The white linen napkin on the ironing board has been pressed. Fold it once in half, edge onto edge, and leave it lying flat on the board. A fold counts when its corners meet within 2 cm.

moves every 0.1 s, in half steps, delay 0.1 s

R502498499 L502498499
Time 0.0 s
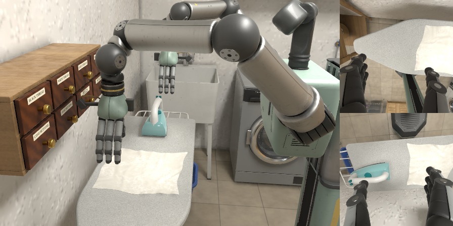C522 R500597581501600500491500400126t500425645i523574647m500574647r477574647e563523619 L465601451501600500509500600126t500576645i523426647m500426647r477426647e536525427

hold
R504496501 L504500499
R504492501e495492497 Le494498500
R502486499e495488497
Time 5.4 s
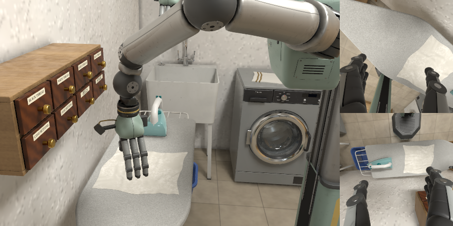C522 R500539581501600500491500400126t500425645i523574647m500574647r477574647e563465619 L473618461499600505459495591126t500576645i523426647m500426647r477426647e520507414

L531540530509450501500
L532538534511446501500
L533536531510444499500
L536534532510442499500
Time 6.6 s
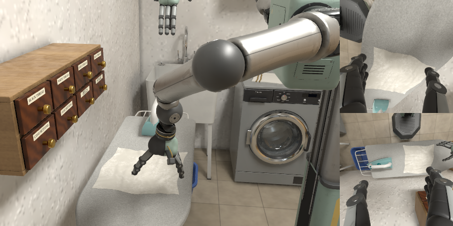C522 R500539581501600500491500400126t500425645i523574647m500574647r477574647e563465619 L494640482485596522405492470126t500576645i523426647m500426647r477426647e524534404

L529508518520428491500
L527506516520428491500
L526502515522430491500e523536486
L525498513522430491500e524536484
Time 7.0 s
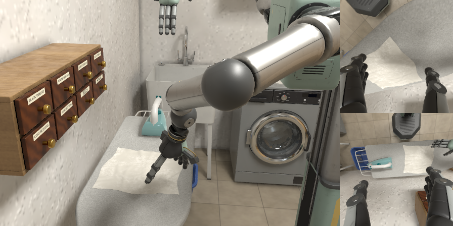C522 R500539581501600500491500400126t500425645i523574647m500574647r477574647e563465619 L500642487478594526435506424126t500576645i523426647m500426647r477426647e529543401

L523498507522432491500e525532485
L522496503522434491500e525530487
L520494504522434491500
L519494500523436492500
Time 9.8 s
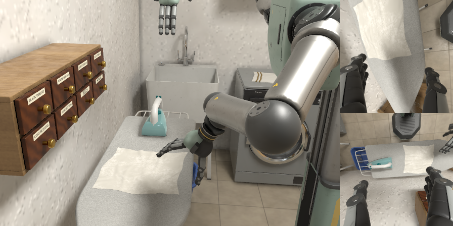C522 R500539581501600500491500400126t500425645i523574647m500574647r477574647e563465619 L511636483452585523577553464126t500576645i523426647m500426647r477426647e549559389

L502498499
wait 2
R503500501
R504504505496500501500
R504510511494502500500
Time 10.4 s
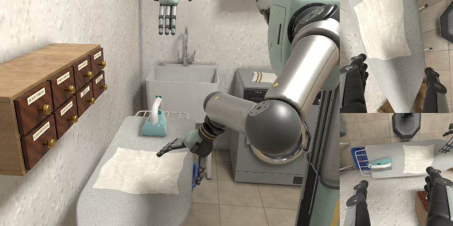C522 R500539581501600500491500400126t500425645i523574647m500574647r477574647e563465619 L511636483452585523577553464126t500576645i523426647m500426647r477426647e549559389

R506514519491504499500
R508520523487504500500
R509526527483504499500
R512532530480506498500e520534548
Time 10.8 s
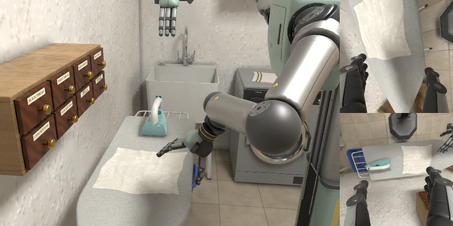C522 R500542583501600495489495401126t500425645i523574647m500574647r477574647e565469625 L511636483452585523577553464126t500576645i523426647m500426647r477426647e549559389

R514536529478506499500e525538551
R518540528477506501500e531548555
R520546527473508501500e537558559
R523550524470510499500e541564560
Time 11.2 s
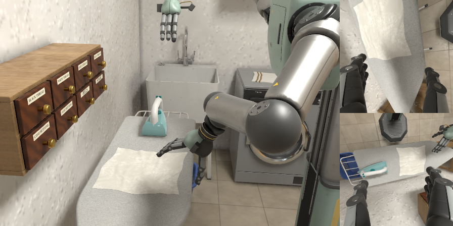C522 R503551590501597477484478404126t500425645i523574647m500574647r477574647e571478637 L511636483452585523577553464126t500576645i523426647m500426647r477426647e549559389

R526550521469510502500e544568555
R528552516469510502500e551574553
R530554509467512503500e554580547
R530550503467512503500e556580541
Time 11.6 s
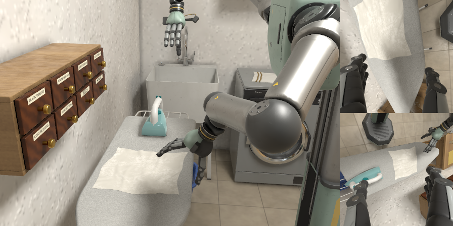C522 R507562594498589455477456413126t500425645i523574647m500574647r477574647e582494650 L511636483452585523577553464126t500576645i523426647m500426647r477426647e549559389

R533546497465512503500e559580533
R533542491465512503500
R532540487465514503500
R531536485468514504500 L502500499
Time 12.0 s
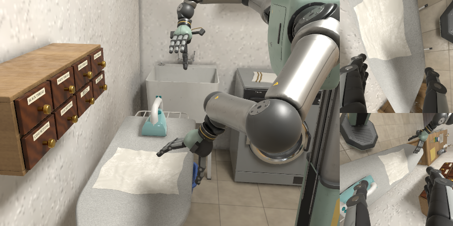C522 R513571594492577436472437428126t500425645i523574647m500574647r477574647e596512658 L511636483452585523577553464126t500576645i523426647m500426647r477426647e549559389

R528528482470514506500
R525522479470514506500
R524518477472512505500
R520514479475512506500
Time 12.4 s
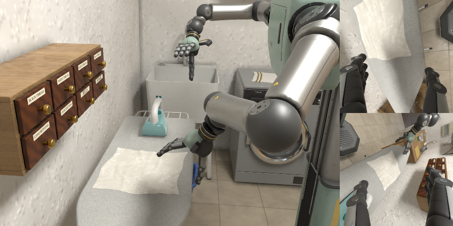C522 R519579589481556420467419451126t500425645i523574647m500574647r477574647e610529659 L511636484452585523577553464126t500576645i523426647m500426647r477426647e549559389

R519510481477510506500
R516506484480510504500
R512502485484508503500
R510502486486506503500
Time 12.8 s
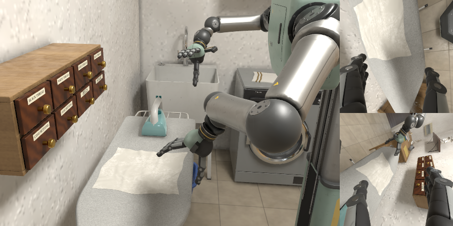C522 R523581585473541413467411469126t500425645i523574647m500574647r477574647e620540657 L511636484452585523577553464126t500576645i523426647m500426647r477426647e549559389

R508500491491506503500
R504498494494504502500
hold
hold
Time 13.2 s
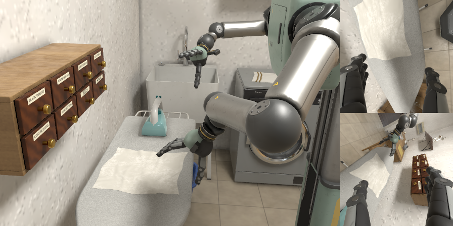C522 R524581584468534411467408477126t500425645i523574647m500574647r477574647e625545655 L511636484452585523577553464126t500576645i523426647m500426647r477426647e549559389

hold
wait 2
R505498496
hold
hold
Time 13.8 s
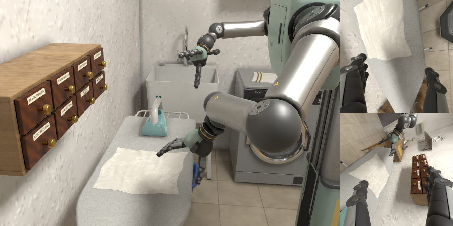C522 R524581583468533411467408477126t500425645i523574647m500574647r477574647e625545655 L511636484452585523577553464126t500576645i523426647m500426647r477426647e549559389

R504498499
hold
R503504497502502499500t500502500i500498500m500498500r500498500 L503500497t500497500i500503500m500503500r500503500
R505520490507508496500t500506500i500494500m500494500r500494500 L504506499t500495500i500505500m500505500r500505500
R509538482512514492500t500509500i500491500m500491500r500491500 L506512500t500495500i500505500m500505500r500505500
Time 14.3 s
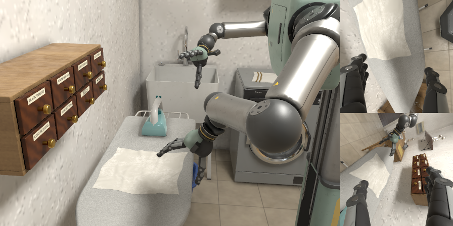C522 R524583583467534412466409477126t500426645i523573647m500573647r477573647e625546654 L511636484452585523577553464126t500574645i523428647m500428647r477428647e549559389

R510552478514516491500t500510500i500490500m500490500r500490500 L509516501t500496500i500504500m500504500r500504500
R507562477513518494500t500510500i500490500m500490500r500490500 L509516501t500496500i500504500m500504500r500504500
R506568475513518494500t500508500i500489500m500489500r500489500 L509520501i500504500m500504500r500504500
R506574473514518491500t500507499i500496499m500496499r500496499 L509522501t500497500
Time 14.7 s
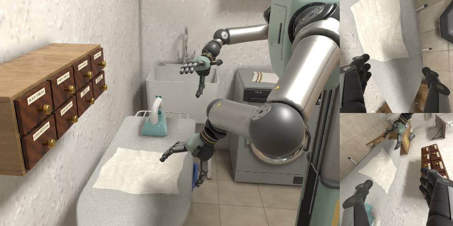C522 R525595578459545420458413473106t500437646i523560647m500560647r477560647e628549653 L513640484452585523577553464117t500569645i523434647m500434647r477434647e550561389

R505580471514518491500t500506499i500496499m500496499r500496499 L507524502t500500501i500501500m500501500r500501500
R504586469514518491500t500499500i500499500m500499500r500499500 L507526502t500492502i500504501m500504501r500504501
R503586470515516493500t500505502i500493501m500493501r500493501 L509526501t500500499i500500499m500500499r500500499
R503586470515516493500t500498499i500498500m500498500r500498500 L509526501t500497500i500501500m500501500r500501500
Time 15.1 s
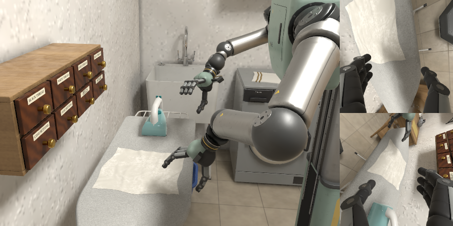C522 R525614572453555431449419471096t500441645i523555646m500555646r477555646e626551653 L514646485452585523577553464111t500565646i523437647m500437647r477437647e552563389

R503586472514518491500t500503499 L509526501t500491501i500505501m500505501r500505501
R505584471514518491500t500505500i500498500m500498500r500498500 L507526502t500501499i500499500m500499500r500499500
R503580470514518491500t500516500i500493500m500493500r500493500 L505528503
R499574473514518491500t500501500i500501500m500501500r500501500 L504526501
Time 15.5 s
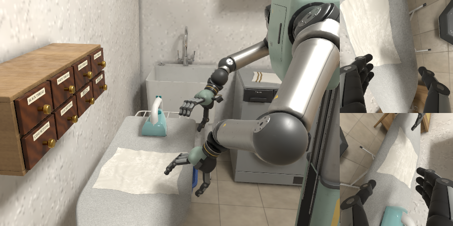C522 R525633566448565444440426470090t500444645i523552647m500552647r477552647e624565647 L515652485452585523577553464105t500562646i523439647m500439647r477439647e553566390

R500568475514516491500 L503524501
R499564479514516491500 L503524501
R498556482514518491500 L503524501
R497550484512518492500 L501520502
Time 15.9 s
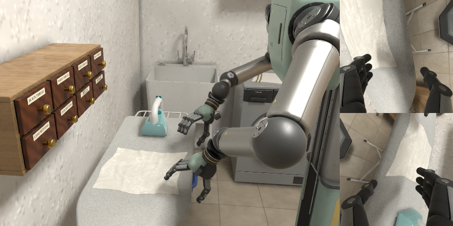C522 R524649562447573458431433471089t500446645i523553647m500553647r477553647e625580637 L515658486452585523577553464111t500565645i523436647m500436647r477436647e553569392

R497542486513516494500 L499518503
R498538488515518493500 L499518503
R497530491514518491500 L500516500
R497524491514516491500 L500512500
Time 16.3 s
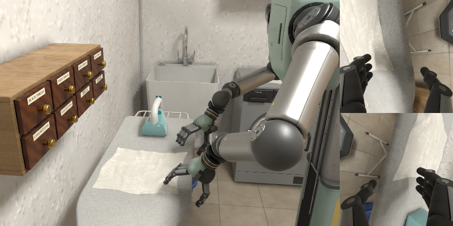C522 R523658559447580473424440474091t500445645i523553647m500553647r477553647e626590626 L515662486452585523577553464111t500565645i523436647m500436647r477436647e553571393

R497518492514516491500 L497512499
R500516494512516492500 L498510501
R499512496 L498508501
R497510499 L498506501
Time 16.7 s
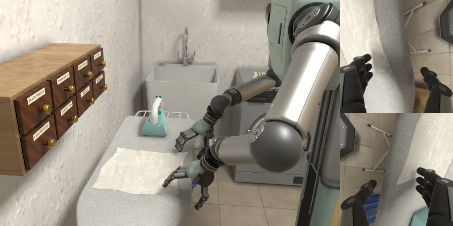C522 R522662558449585486418447478091t500445645i523553647m500553647r477553647e624597618 L514665486452585523577553464111t500565645i523436647m500436647r477436647e553572394

hold
hold
R503500501
hold
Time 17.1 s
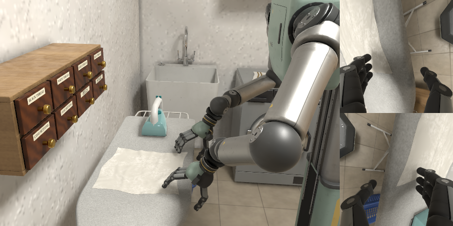C522 R522663558449585486418447478091t500445645i523553647m500553647r477553647e623597617 L514665486452585523577553464111t500565645i523436647m500436647r477436647e553573395

R501504497 L502504499
R496518489 L504516501
R495528485501502502500 L504526501
R497528491 L502526499
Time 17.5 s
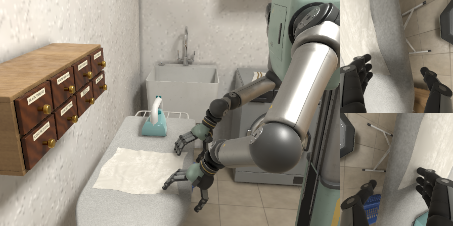C522 R521666556449585487418447478091t500445645i523553647m500553647r477553647e623598616 L514668486452585523577553464111t500565645i523436647m500436647r477436647e553573395

R501522496 L502520499
R504516501 L503512501
R504510501 L503510501
R502506499i500497501m500497501r500497501
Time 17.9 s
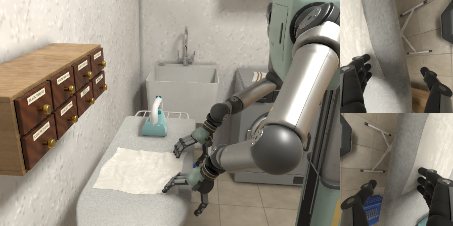C522 R521669556447584487419445479093t500445645i523556646m500556646r477556646e622599615 L514671486451584523576554464113t500565645i523434646m500435646r477434646e554575397

Ri500496501 L500504500r500503501
Ri500495501m500496501r500496501 Li500503501m500503501
Rm500496501r500496501 Lr500504501
Ri500495501 Li500504501
Rm500496501r500496501 Lm500503501r500504501
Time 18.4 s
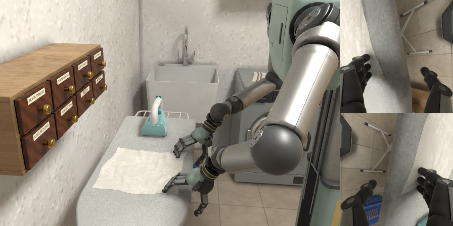C522 R521669555447584487419445479092t500445645i523555646m500555646r477555646e622599615 L514671486451584523576554464114t500566645i523434646m500434646r477434646e554575397

Ri500495501 Li500504501m500504501r500504501
Ri500495501m500496501r500496501 Li500504501r500505501
R506508500i500495501 L506506500i500504501
R515506499i500495501m500496500r500496500 L516504499i500504501
R525506500i500494501m500495500r500495500 L528504497m500504501
R535506499 L540504493
R542506499 L548504492i500505501r500505501
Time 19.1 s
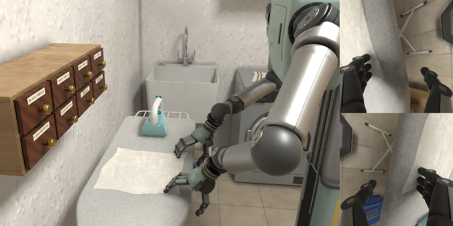C522 R522669555447584487419445480092t500445645i523555647m500555647r477555647e624598616 L516671486451584523576554465113t500566645i523435646m500435646r477435646e555576396

R546504498i500493500 L552504493
R546504498 L552504493i500506502m500505501r500506502
R542506499i500493500r500495500 L548504492
R540506499 L546504493
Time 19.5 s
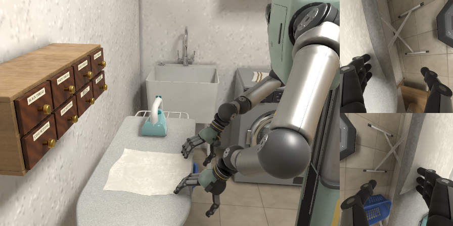C522 R530668555447584487419446479091t500445645i523554646m500553646r477554646e628596618 L525671485451584523576554464113t500566645i523435646m500435646r477435646e558576395

R535506499 L540506493i500506501
R529506499m500495501 L534506493
Rr500496501 Li500507501
Ri500493501 Lm500505501r500507501
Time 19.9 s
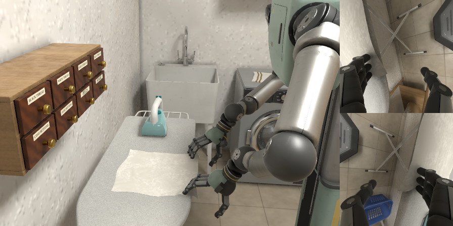C522 R536668555447584487419445479091t500445645i523554646m500554646r477553646e632594619 L532671484451584523576554465113t500566645i523435646m500435646r477435647e561578394

hold
Li500507501
hold
R507504502t500501500i500495501m500496500 L509504497i500506501
R504490501501498502500i500498500m500499500r500498500 L506490498501500502500t500498501i500503501m500502501r500502501
R497470499499498509500t500505500i500497500m500498500r500497500 L499472503503500509500t500496501i500504501m500503501r500503501
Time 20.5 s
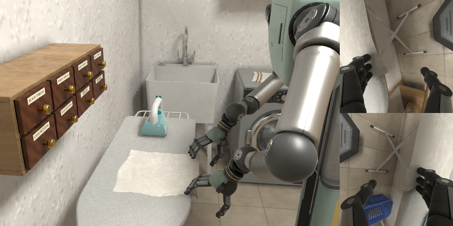C522 R536668555447584487419445479091t500445645i523554647m500553647r477553647e632593619 L532670484451584524576555464112t500566645i523436646m500436646r477436646e561578394

R484468495497498516500t500500499i500501500r500500499 L476470510505500515500t500492502i500503501m500503501r500503501
R471486495495500516500t500503500i500498500m500497500r500498500 L453488518508500516500t500501500i500499500m500499500r500499500
R462506494495500516500t500503500i500497500m500496500r500497500 L444504523508500516500t500499499i500502499m500502499r500502499e482512521
R456514494496498518500t500502500i500498500m500499500r500498500 L451510523508502516500t500498499i500503499m500503499r500503499
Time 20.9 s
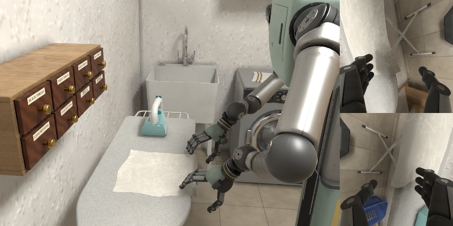C522 R533664554440578484425438480087t500447645i523551647m500551647r477550646e632593620 L527666486443578527570563467105t500562646i523440647m500439648r477439648e561579395

R455512492496498514500t500499500r500499500 L458510520506500511500t500493499m500507499r500507499
R458506493t500502500i500497500m500497500r500497500 L465506520502500506500t500496500i500505500m500504500r500504500
R473500496t500504500i500495500m500495500r500495500 L477500512t500494500i500505500m500505500r500505500
R493498498t500505500r500495500 L493498504t500493500i500506500m500505500r500505500
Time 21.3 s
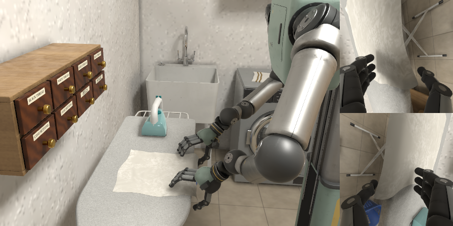C522 R522666552433572482431430481084t500448645i523549647m500549647r477548646e628597617 L517668491437572530565570469096t500558645i523443646m500444646r477444646e558582400

R506494500t500505500i500495500m500495500r500495500 L504494499t500491500i500505500m500505500r500505500
R511494501t500504500i500495500m500495500r500496500 L508494497t500492500i500506500m500505500r500505500
R511496501t500506500i500495500m500495500r500495500 L508494497t500492500i500506500m500505500r500505500
R511496501t500503500i500495500m500495500r500496500 L506494498i500506500m500505500r500505500
